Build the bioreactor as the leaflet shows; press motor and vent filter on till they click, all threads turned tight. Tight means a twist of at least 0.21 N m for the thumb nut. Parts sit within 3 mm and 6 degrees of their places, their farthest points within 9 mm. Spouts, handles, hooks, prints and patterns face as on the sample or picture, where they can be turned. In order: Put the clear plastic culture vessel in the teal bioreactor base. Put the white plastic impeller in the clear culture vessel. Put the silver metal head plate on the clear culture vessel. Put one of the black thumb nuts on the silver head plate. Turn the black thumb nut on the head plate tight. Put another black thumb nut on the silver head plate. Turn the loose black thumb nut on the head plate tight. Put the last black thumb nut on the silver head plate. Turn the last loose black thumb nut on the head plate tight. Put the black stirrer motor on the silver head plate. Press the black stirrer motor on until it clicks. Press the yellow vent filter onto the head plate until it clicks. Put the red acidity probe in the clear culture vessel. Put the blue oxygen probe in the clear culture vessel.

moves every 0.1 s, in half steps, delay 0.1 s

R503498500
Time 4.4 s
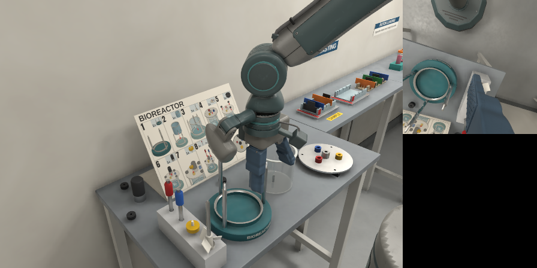C530 R526607377500600500425500434090e601486358

E510499
E536497
E569494
E595492
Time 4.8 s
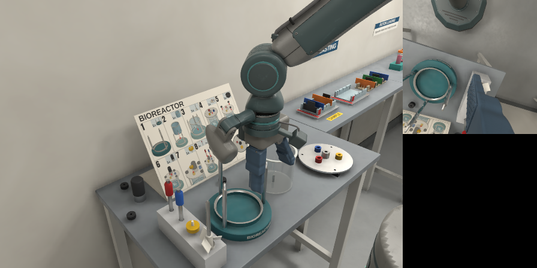C530 R526607377500600500425500434090e600486358

E604492
E591493
E561495
hold
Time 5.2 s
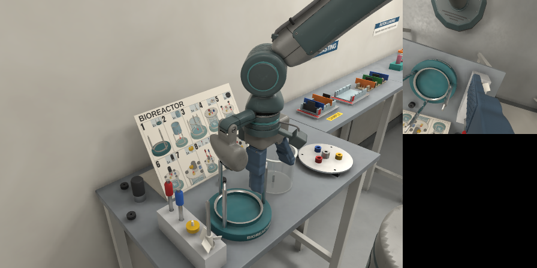C530 R526607377500600500425500434090e600486358

hold
hold
hold
hold
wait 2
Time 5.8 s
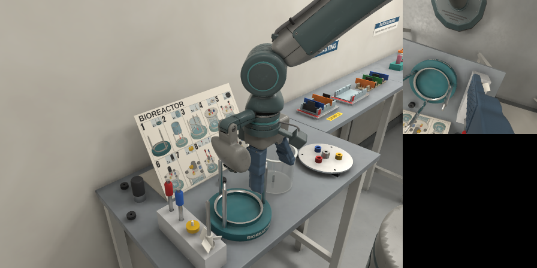C530 R526607377500600500425500434090e600486358

B505505500
B513514500
B523524500
B532532500
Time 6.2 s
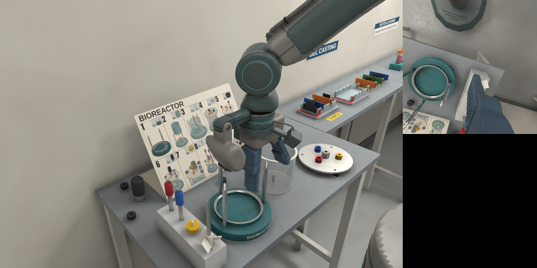C530 R519607378499600500425500434090e593486358

B539538500
B542542500
B542543499
B540540499
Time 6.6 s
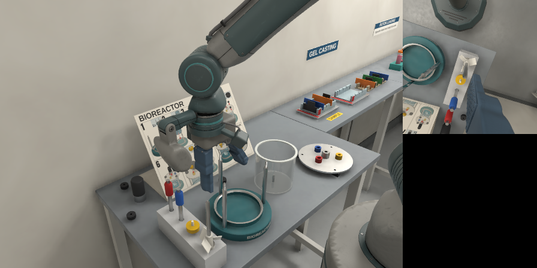C530 R494607380500600500425500434090e568486360

B536535500
B529529500
B519520500
B509509500
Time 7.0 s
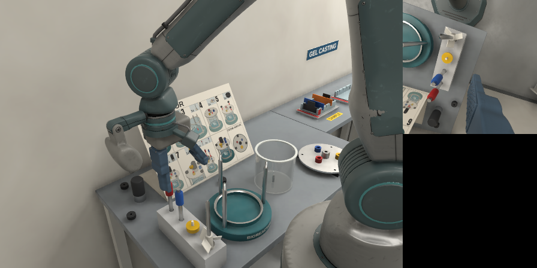C530 R475607381500600500425500434090e551486361

hold
hold
hold
hold
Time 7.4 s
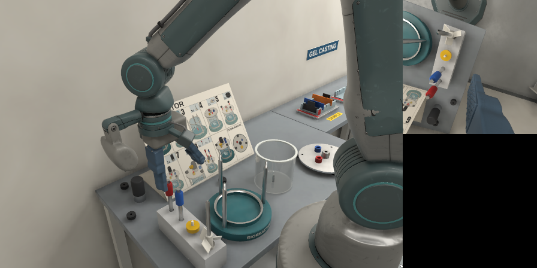C530 R476607381500600500425500434090e550486361

hold
hold
hold
R503500500
R503510500e497512500
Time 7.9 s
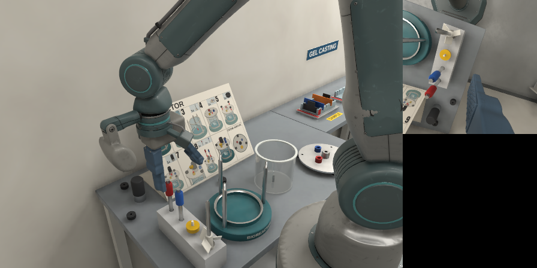C530 R475607381500600500425500434090e550486361

R503526500e499530502
R503540500e497542500
R503548500e493544502
R503546500e493542502
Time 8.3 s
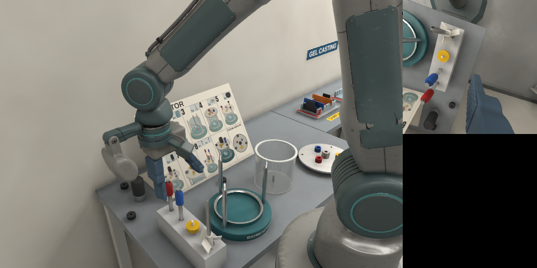C530 R475616381500600500425500434090e549494361

R503540500e497540500
R503538500e499540502
R503536500e500540500
R503536500e500540500
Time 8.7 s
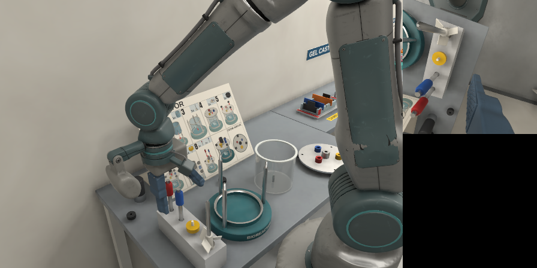C530 R475625381500600500425500434090e548503361

R503534500e500540500
R503530500e503540500
R503520500e507534498
hold
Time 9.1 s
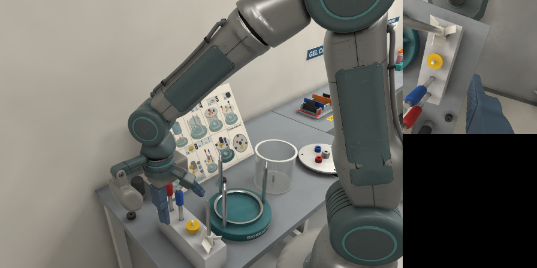C530 R475632381500600500425500434090e549511361

hold
hold
hold
hold
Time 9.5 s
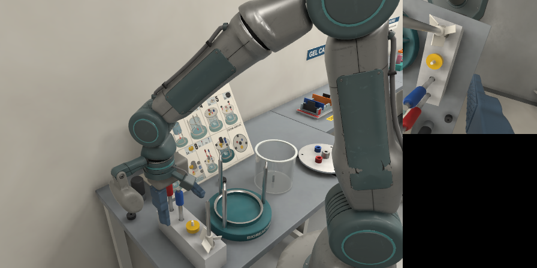C530 R475632381500600500425500434090e550511361

R512498511500500500460
R523496528500500500460
R540492551500500500460
R553490570500500500461
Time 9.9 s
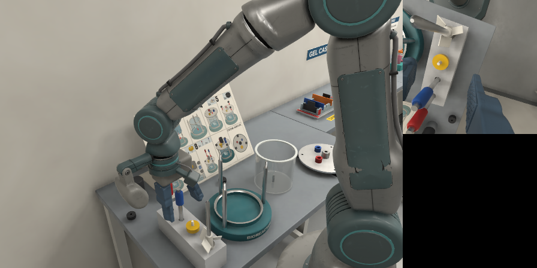C530 R480631387500600500425500434049e552511362

R562492578
R565492581
R567492582
R568494583
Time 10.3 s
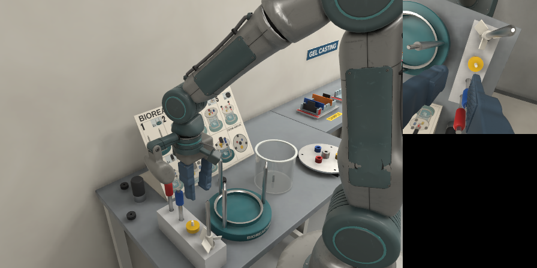C530 R493630405499600499425499434032e558510364

R569494582
R571494580
R572496579
R573498577
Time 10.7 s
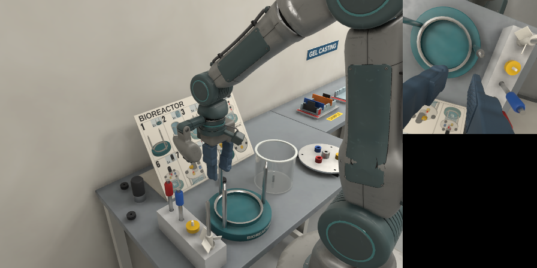C530 R508629422499600499425499434032e561510366

R575498576
R577500576
R577502576
R577504573
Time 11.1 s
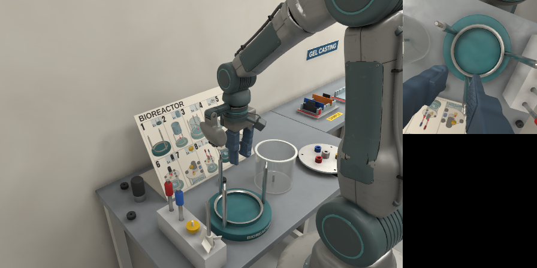C530 R524630439499600499425499434032e563510372

R580506570503498500500
R581508568
R583508566
R582508565
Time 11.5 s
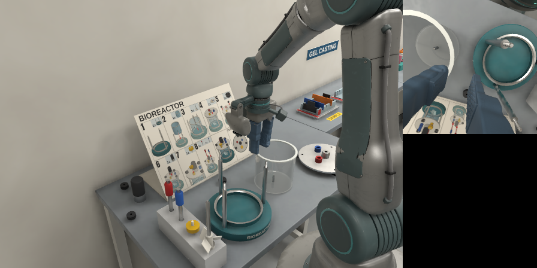C530 R541632454498600500425499433032e565512380

R582508565
R582508565
R580506563
R574504561
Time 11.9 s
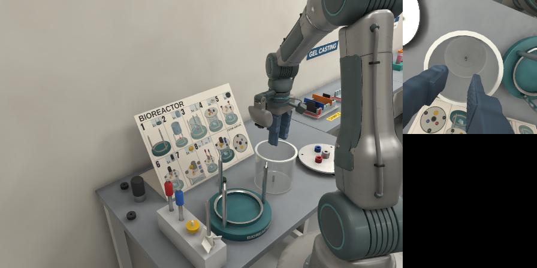C530 R559634468499600500425499434032e568515390

R557502545
R536500526
R516498512
hold
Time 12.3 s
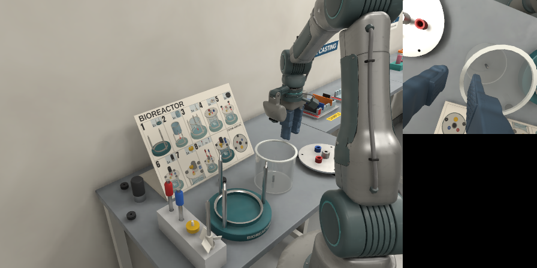C530 R567634475499600500425499433032e571517396

hold
hold
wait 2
R500496494
hold
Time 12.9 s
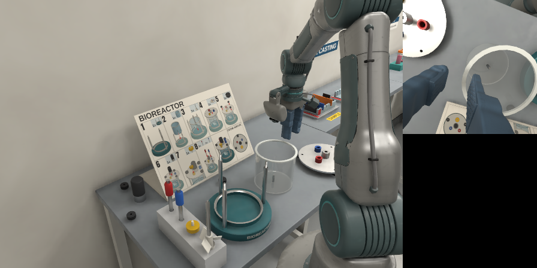C530 R567634475500600500425500433032e571517395

hold
R500496497
hold
R500500497
R501514499
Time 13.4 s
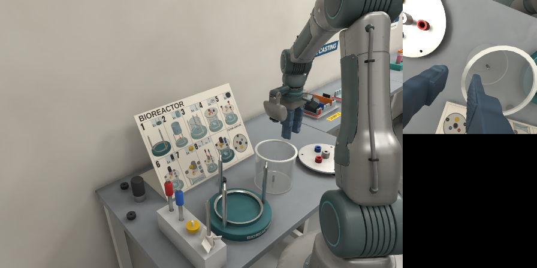C530 R567634475500600501425500433032e571517395

R501530499
R500544500
R500552500
R501552499
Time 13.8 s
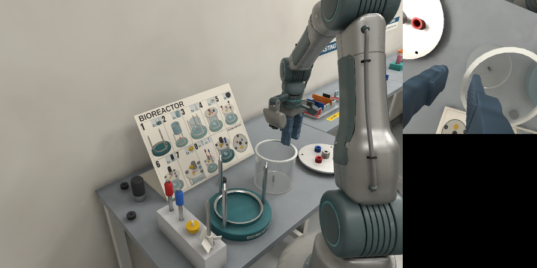C530 R568642475500600500425500433032e571519399

R503546497
R501532499
R503518500
R503506500
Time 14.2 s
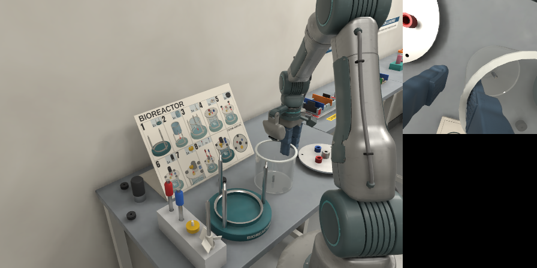C530 R568651476500600500425500433032e571522405

hold
hold
R500498497500500500468
hold
hold
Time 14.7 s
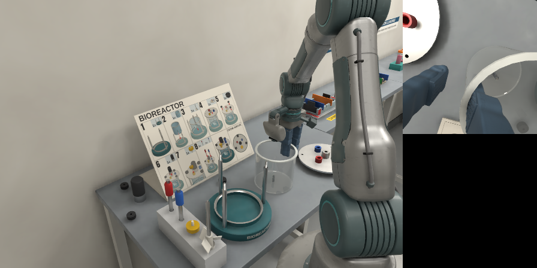C530 R568652476500600500425500433020e571522406

hold
hold
hold
R500492497
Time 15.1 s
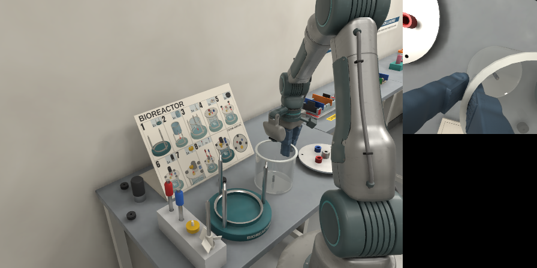C530 R568652476500600500425500433004e571522406

R499484499
R499470499
R500456497
R500452497
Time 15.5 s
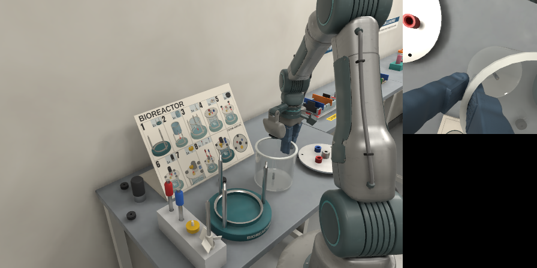C530 R568647476500600501425500433004e571520403

R500462497
R500476497
hold
hold
